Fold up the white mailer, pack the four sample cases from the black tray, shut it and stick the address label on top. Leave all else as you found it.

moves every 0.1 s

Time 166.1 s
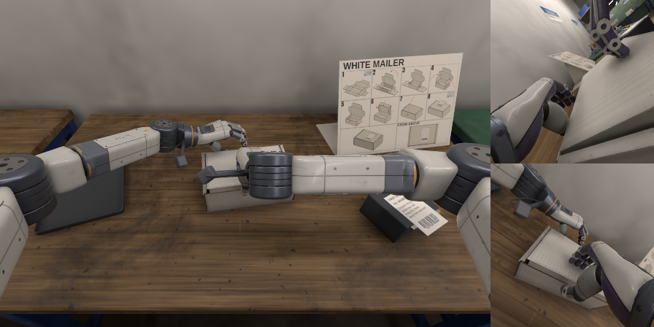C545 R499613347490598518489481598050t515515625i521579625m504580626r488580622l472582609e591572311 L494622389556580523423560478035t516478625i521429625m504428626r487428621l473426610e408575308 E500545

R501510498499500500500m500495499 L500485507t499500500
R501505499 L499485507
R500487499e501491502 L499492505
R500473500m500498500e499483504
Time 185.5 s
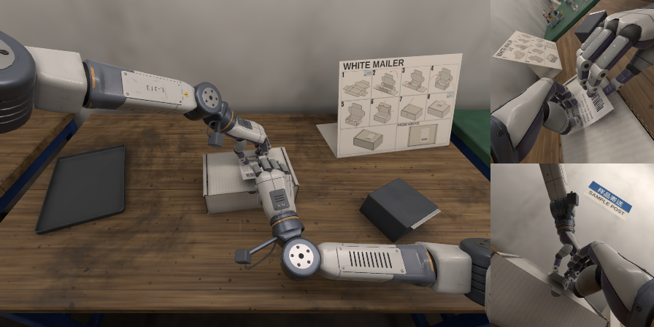C545 R507608349476543587486410541025t515527624i521566625m504566625r487566621l473569609e605602288 L506614367506600505402507481022t514471623i521435626m504435625r487434621l473432610e425532314 E500545

Lt501502501
Lt501498500i500503499m500501500
Lt501493498i500505498m500503499
hold
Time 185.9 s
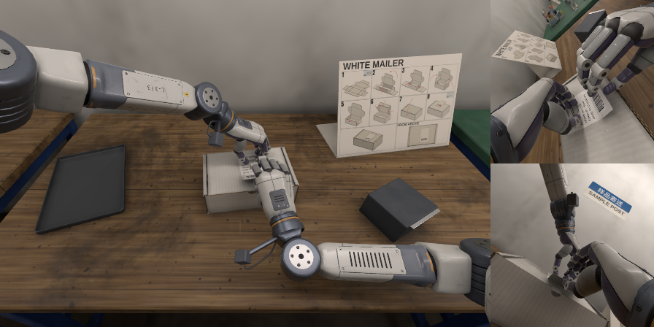C545 R507608349476543587486410541024t515527624i521566625m504566625r487566621l473569609e605602288 L505614368506600505402507481018t515470623i521439624m504436625r487434621l473432610e425532315 E500545

R501501502 Lt501493499
R501501500 Lt501493499i500502500
R502500498 Lt501493499
R502499496
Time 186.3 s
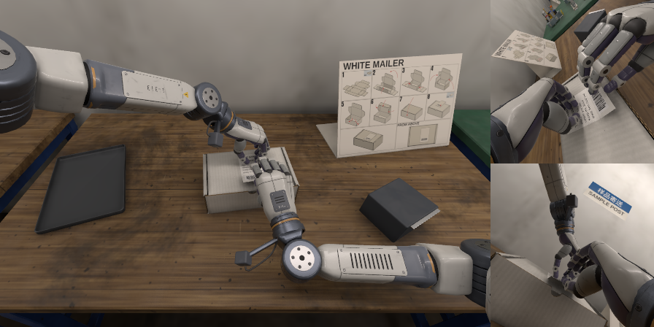C545 R508608348476543587486410541024t515527624i521566625m504566625r487566621l473569609e606602288 L505614368506600505402507481013t515467622i521441624m504438624r487434621l473432610e425532315 E500545

R502498495 Lt501495500i500499500
R503496493 Lt501498500m500499500
R505495491 Lt500501501i500497501
R507492489 Lt500502501i500497501
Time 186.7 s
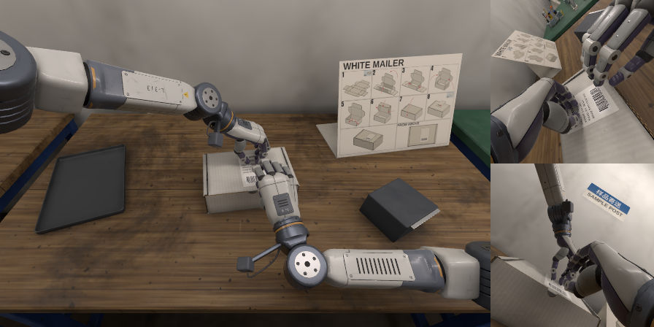C545 R509606344476543587486410541024t515527624i521566625m504566625r487566621l473569609e607602286 L505614368506600505402507481014t515466622i521439624m504437624r487434621l473432610e425532315 E500545

R508491488 Lt500503502m500499501
R506493493
R503498498 Li500499500
Lt501503501i500499500
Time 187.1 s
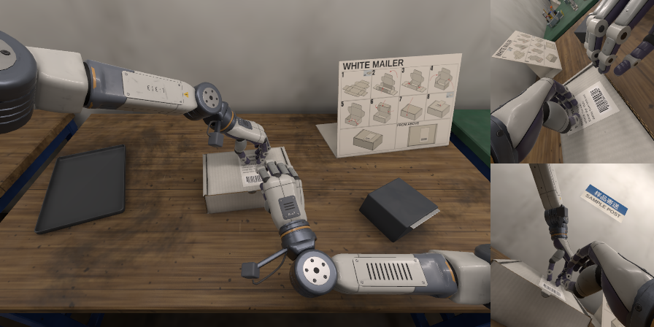C545 R511603340476543587486410541024t515527624i521566625m504566625r487566621l473569609e609601285 L506614368506600505402507481016t515467623i521437625m504436625r487434621l473432610e425532315 E500545

Lm500499500
Li500499500
hold
Lt501501501
R501501504 Lt501499501i500502500m500501500
Lt501498500m500502499
